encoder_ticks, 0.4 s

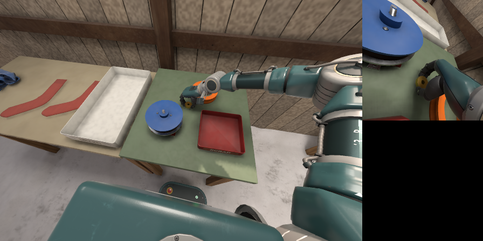R joints 98 24 -122 92 108 -24 -17, 540 59 860, 0 1 -100, 31 95 1, 29, tips 15 26 124, 24 68 125, 6 72 125, -10 43 56, -22 42 51. Torso joints 677. Base. Camera 122 12 1383, 51 11 -85, 20 -98 0
3158,2324,660,3094,3279,1774,1858,29,15,26,124,24,68,125,6,72,125,-10,43,56,-22,42,51,677,0,0,2048

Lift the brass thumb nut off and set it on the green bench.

3162,2317,647,3095,3263,1787,1879,14,17,43,119,23,61,123,6,61,122,-10,42,56,-22,42,51,677,0,0,2048
